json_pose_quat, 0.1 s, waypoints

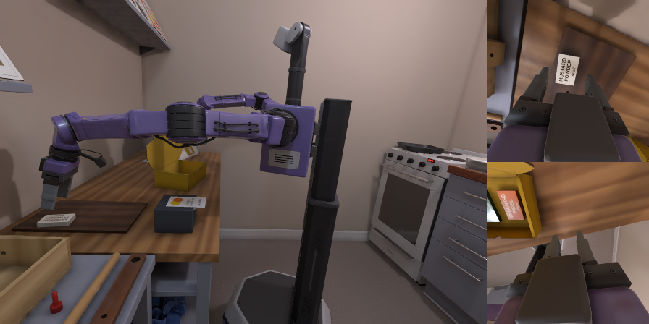R 529 -207 171, 0 0 -100, 30 -95 0, 34. L 634 526 84, 22 13 -97, 52 -86 0, 72. Base. Camera -33 971 377, 26 -94 -23, -96 -28 7
{"right": {"position": [0.529, -0.207, 0.171], "rotation": [0.002, -0.989, -0.150, 0.000], "gripper": 0.034}, "left": {"position": [0.634, 0.526, 0.084], "rotation": [0.034, -0.955, -0.266, -0.125], "gripper": 0.072}, "base": [0.000, 0.000, 0.000]}

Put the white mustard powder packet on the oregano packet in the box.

{"left": {"position": [0.632, 0.529, 0.030]}, "base": [0.000, 0.000, -0.001]}
